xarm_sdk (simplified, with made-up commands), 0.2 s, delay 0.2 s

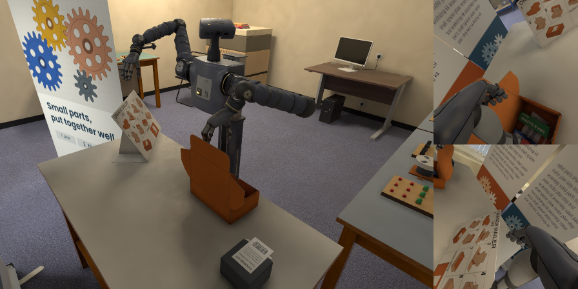R 358 -330 1168, 11 8 -99, 81 57 14, 96, tips 15 -12 123, 21 106 124, 4 106 126, -12 107 121, -28 101 104. L 364 385 1072, -6 5 -100, -82 57 8, 71, tips 15 -3 124, 21 -90 125, 4 -90 125, -13 -91 122, -28 -92 108. Base. Camera 998 1051 1559, -60 -63 -49, -74 67 3
right.set_servo_cartesian([358.2, -329.6, 1167.8, 171.9, 0.0, 124.8])
right.set_gripper_position(850)
right.move_thumb(15.4, -12.0, 123.1)
right.move_index(21.3, 105.9, 124.2)
right.move_middle(4.4, 106.4, 125.7)
right.move_ring(-12.3, 106.7, 121.4)
right.move_little(-27.7, 101.3, 103.9)
left.set_servo_cartesian([363.9, 385.2, 1072.1, 175.5, 0.1, -124.9])
left.set_gripper_position(632)
left.move_thumb(14.6, -3.5, 124.4)
left.move_index(21.2, -89.9, 125.4)
left.move_middle(4.0, -89.9, 125.5)
left.move_ring(-12.7, -90.6, 121.7)
left.move_little(-27.5, -91.7, 108.4)
base.move(0.0, 0.0, 0.0)

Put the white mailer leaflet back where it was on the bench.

right.set_servo_cartesian([358.9, -329.8, 1167.5, 171.9, -0.1, 124.8])
right.move_thumb(15.4, -12.1, 123.4)
right.move_index(21.3, 105.1, 124.8)
right.move_middle(4.0, 105.9, 125.7)
right.move_ring(-12.2, 105.8, 121.4)
right.move_little(-28.4, 104.5, 102.4)
left.set_servo_cartesian([394.3, 303.3, 1121.8, 171.4, -0.3, -116.7])
left.move_thumb(14.6, -3.7, 124.4)
left.move_index(21.1, -90.1, 125.4)
left.move_middle(4.0, -90.0, 125.5)
left.move_ring(-12.6, -90.4, 121.9)
left.move_little(-27.4, -91.6, 108.5)
